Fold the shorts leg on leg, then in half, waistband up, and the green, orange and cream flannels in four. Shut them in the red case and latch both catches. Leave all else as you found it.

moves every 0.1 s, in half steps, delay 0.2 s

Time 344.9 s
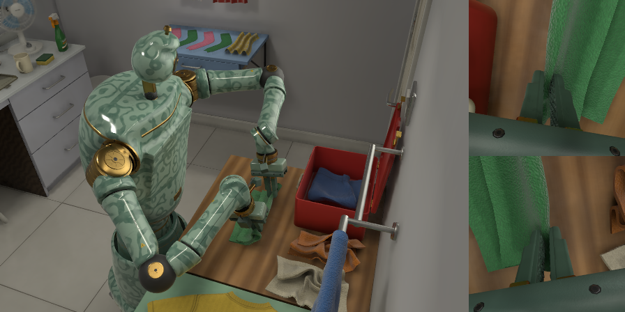C538 R510748473531593521591477465008e444716411 L524746508513595473409522536009e527680594

R518520492496500489500e494500496 L517520494497500491500
R515518493497500491500 L515518495497498491500
R509514497497500492500 L511514496497498492500
R506508498498502494500 L506508498498500494500
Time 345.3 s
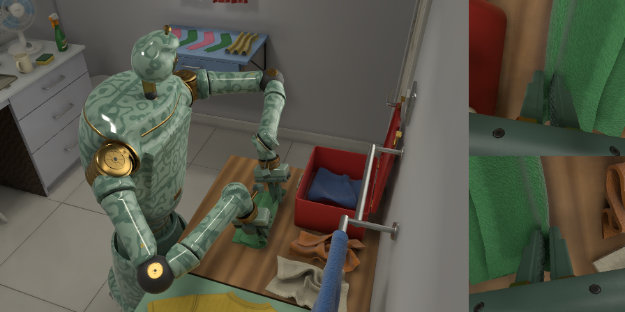C538 R515753471538591518589470466008e443717411 L528751507520593470411530535009e527684594

R502502499499502496500
R500500500499500498500 L500500500499500498500
hold
hold
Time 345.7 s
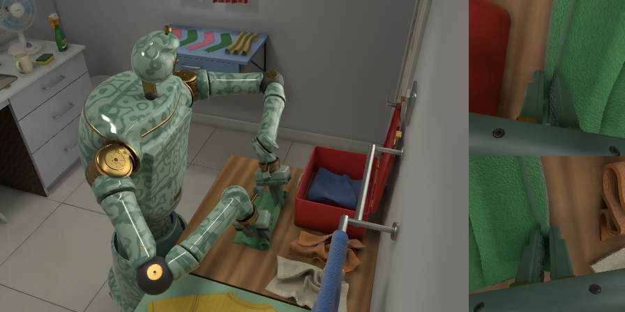C538 R516755471541589517588466466008e442718411 L530753506523592469412534534009e527685593

R503498497500500500510 L504498499501500502510
R507496496501500502520 L508496497501500502519
R509494497501500504500 L509494497501500504500
R508494497502500506500 L508492497501500504500
R502486499 L502486499501500504500
